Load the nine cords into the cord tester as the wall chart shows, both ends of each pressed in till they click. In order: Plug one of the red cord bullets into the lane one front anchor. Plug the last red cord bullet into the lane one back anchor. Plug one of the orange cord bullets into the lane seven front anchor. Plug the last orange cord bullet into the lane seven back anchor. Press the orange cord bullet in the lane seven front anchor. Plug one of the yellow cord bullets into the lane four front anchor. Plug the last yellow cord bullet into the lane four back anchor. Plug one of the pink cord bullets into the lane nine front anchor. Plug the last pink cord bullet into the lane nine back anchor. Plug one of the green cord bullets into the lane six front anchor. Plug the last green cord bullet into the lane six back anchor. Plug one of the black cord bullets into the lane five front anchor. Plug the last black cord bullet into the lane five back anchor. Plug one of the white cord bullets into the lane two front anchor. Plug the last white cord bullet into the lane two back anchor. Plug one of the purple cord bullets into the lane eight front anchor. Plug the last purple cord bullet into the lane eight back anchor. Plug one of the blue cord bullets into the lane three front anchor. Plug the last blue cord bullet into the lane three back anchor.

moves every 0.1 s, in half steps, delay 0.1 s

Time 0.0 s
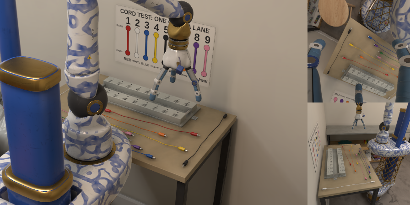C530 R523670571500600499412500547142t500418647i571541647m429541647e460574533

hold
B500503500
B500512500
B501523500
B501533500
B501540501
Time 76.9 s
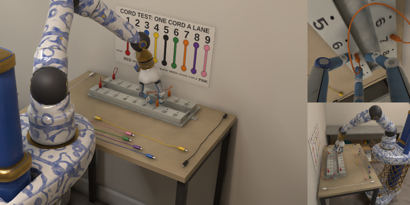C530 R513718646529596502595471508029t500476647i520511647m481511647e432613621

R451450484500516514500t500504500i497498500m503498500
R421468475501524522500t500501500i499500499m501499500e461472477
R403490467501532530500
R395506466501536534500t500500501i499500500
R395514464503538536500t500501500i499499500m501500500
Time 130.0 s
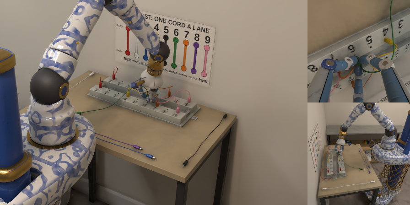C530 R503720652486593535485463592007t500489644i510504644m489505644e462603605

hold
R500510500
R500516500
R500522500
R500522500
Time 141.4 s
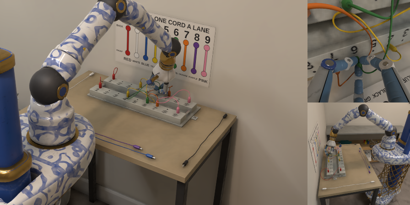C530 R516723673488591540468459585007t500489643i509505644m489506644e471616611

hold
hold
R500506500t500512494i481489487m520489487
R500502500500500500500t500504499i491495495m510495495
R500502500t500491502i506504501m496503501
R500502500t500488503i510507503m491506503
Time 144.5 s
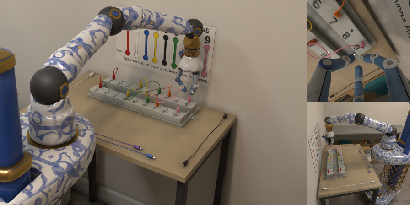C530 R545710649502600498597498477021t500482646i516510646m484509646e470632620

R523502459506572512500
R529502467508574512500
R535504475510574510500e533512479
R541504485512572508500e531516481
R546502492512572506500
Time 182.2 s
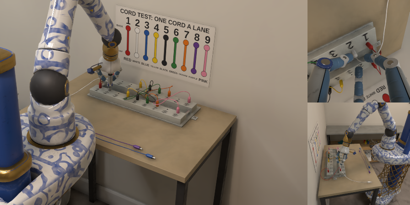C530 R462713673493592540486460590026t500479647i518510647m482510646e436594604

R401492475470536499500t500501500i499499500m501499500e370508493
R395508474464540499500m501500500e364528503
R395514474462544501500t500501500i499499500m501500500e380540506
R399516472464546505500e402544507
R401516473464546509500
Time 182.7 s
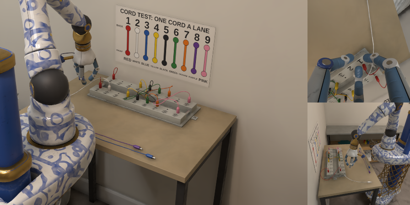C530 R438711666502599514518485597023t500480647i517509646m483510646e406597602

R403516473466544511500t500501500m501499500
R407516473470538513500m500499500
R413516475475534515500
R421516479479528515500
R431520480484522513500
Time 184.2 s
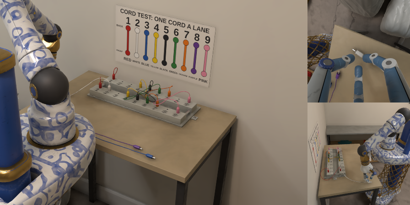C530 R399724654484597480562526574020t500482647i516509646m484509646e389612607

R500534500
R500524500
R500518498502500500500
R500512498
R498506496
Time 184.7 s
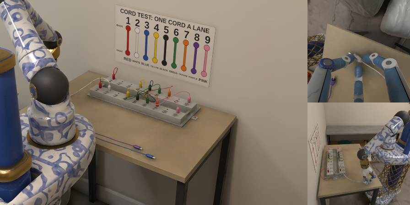C530 R399731654484597480562526574020t500482647i516509646m484509646e388616610

R496504496498500502500
R496506496488500510500
R496508496479500519500t500502500i498499500m502499500
R498508498473500523500t500499500i496498500m504498500
R498508496473500523500
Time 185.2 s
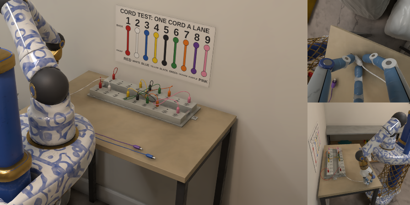C530 R398732653477593472560536571018t500483646i515508646m485508646e392618614

R496508494482502515500i497499501m503499501
R496506494t500502500i499501500m501501500
R496504494498500502500t500505498i497500498m503500498
hold
R498496498t500503499m503500499e494500498
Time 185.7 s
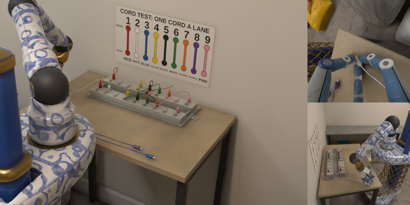C530 R397732652467586461556551565013t500483646i512505645m488505645e397623620

R500484498i497500499e494494494
R500474500
R500468500m504499498
R500462500i496499499
R500460498
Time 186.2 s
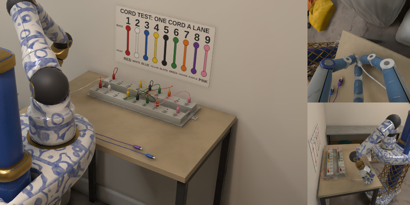C530 R397728652467586461556551565012t500485645i512506645m488506645e396621618

R500472500
hold
hold
hold
Ri496500498
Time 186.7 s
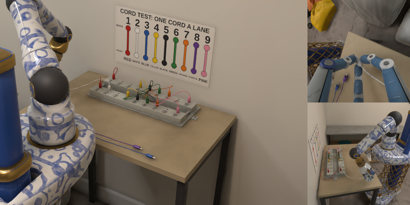C530 R397722652467586461556551565011t500485645i512506645m488506645e397617616

R502498500t500502499i494499497m506498497
R510488500500498500500t500508496i486494492m514494492
R522476497502496498500t500515492i479489486m522489486
R544472496508490494500t500516492i477488484m524489484
R566474496512482492500t500514492i477489484e506474486
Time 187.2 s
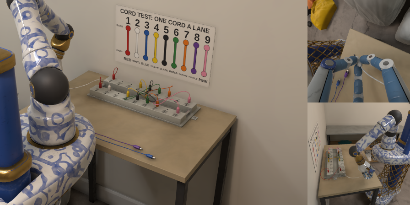C530 R401719651469587461555550567007t500488644i511505644m489505644e398615615

R586476495518472487500e505470482
R598478495523464485500i476490483e509462474
R604478496529460483500t500513493e513456468
R604480502533456485500i476491484e519452465
R599482515536452487500
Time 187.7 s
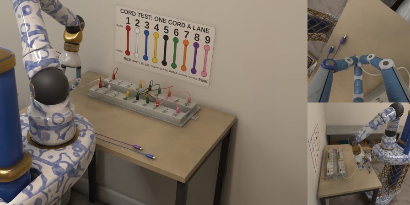C530 R426713651489596475536527589007t500489644i511504644m490505644e401606609

R595482527538452489500
R589484541540452493500
R586488553540452497500
R580490563540454499500
R577492571540454503500i475491483m524491484e586492507
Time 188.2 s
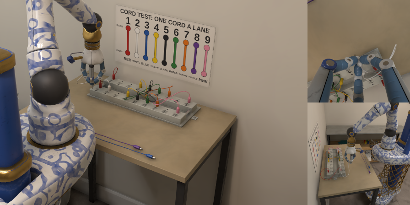C530 R450710662498600508493492599007t500489644i511505644m489505644e414596605

R571492580538456507500e595508517
R569494586534458509500e599520523
R567494584530464511500e593532527
R561496580526470511500
R553504572520478507500
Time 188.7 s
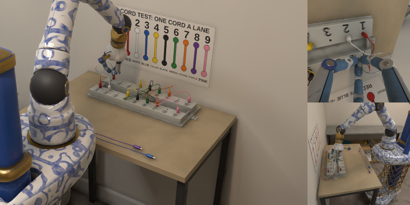C530 R468708684483593533460463584007t500489644i511505644m490505644e438600610

R544514560512488506500t500512493i474492483
R529528541
R517540523504498502500
R506538512
R502528504
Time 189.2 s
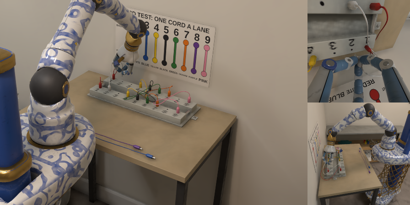C530 R476715696476590537455456577007t500489644i510505644m489505644e450612618

R500516500
Rm525491483
hold
hold
R500506500500502498500t500511494i474492482m525492484
R500510502
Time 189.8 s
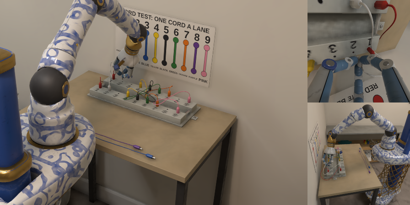C530 R476718696476590538455455577007t500489644i510505644m490505644e452614619

R498510502
R500508500m525491483
R500510498t500510494
R500512500
R500508500
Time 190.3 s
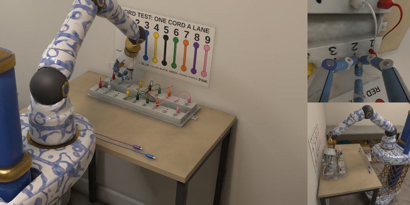C530 R476721696477590538455456578007t500489644i510505644m490506644e452615619

Rt500510495i474493483m525492484
hold
hold
R500510500t500509495m525492484
R500518500
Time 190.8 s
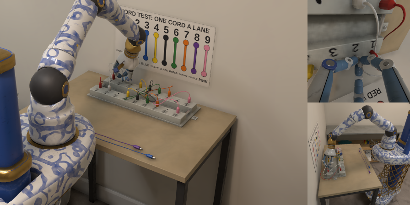C530 R476721696477590538455456578007t500490644i510506644m489506644e452616620

R500522500498500500500
R500522500i475492483e496516510
R500522500
Rt500512493i479486485m521487485
Rm521486485
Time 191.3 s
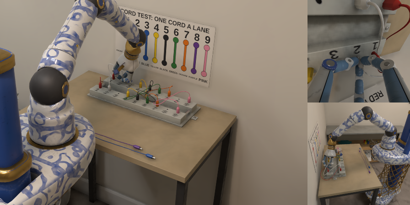C530 R476723696477590538455456578007t500491643i510508644m490508644e452617621

R498512502
hold
Rt500511493i480489487m519489487
R500508500t500505497i491495495m509495495
R500500500500500500500t500499500i500500501m500500501
R500500500t500499500i501500500m499500500
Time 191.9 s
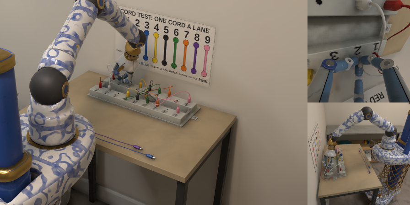C530 R476724696477590538455456578007t500490643i511506644m489506644e452618621

R500500500t500499500i501501500m499501500
Rt500498500i501501499m499501499
Rt500496500i503502499m497502499
Rt500491502i506504501m494504501
Rt500491503i506504502
Rt500492503m495503502
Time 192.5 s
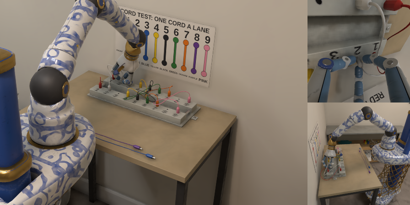C530 R476724696477590538455456578019t500484644i516509644m484509645e452617621

Rt500492503
R500492500t500490504i502501501
R500476500t500493504i501500501
R502456496t500501502i497498501m503498501
R502438488496498498500t500506499
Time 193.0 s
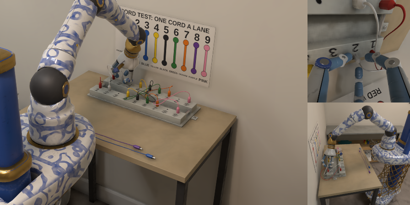C530 R476720696477590538455456578031t500475648i520512647m480512646e451616620

R505436464490494494500t500504498i498499499m501499499
R510446432486490490500t500502499i498499499m502499499
R515462405480488487500i499499500m501499500
R518478387475484485500e469456469
R516488387475484485500
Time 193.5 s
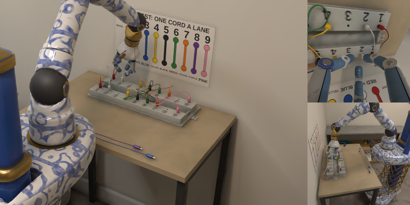C530 R479707679483595526446469578022t500481646i517509647m483510646e446604612

R516492395477486485500
R515494411484490489500
R510496434490494492500
R505500460492496496500
hold
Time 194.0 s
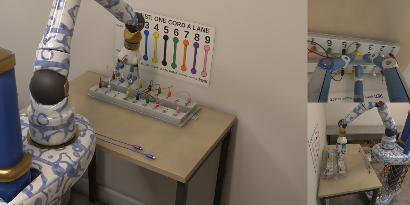C530 R483705656491599512436485576021t500481646i516509647m484509647e441594603

R502500498
hold
hold
hold
B498500500
B489501500
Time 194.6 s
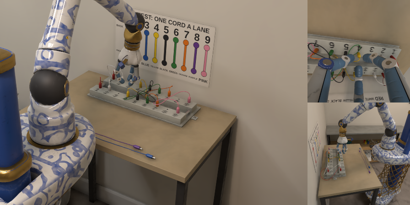C530 R483705655491599510436487576021t500481646i516509647m484509647e441594603

B478501500
B474501500
B482500500
hold
hold
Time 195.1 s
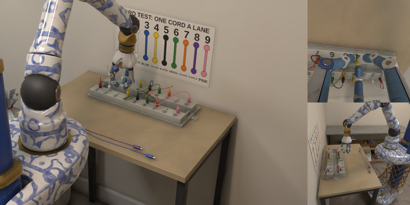C530 R478704646491599510436486576021t500481646i516509647m484509647e437594595

hold
hold
hold
R500498498
R502488490498498498500
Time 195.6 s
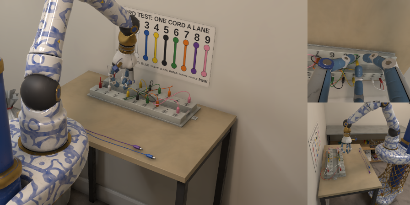C530 R479705647491599510436487576021t500481646i516509647m484509647e437594595

R505480476496496496500
R512490450494494494500
R517506425492490492500
R523522403488486488500
R524530389483482485500
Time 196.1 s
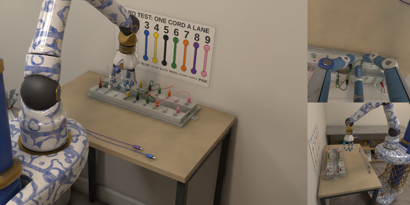C530 R481703636495600506432492573021t500481646i516509647m484509647e436590590

R526534381481480481500
R526534381481480479500e488494492
R524532389481480481500
R522530399483482483500
R521528409487486484500
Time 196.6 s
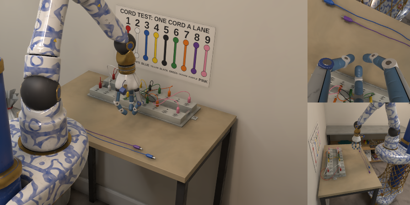C530 R488711608509599493421512561021t500481646i516509647m484509647e435587586

R517528421492490488500
R512530442494494490500
R509534458496496494500
R505532478
R502528492
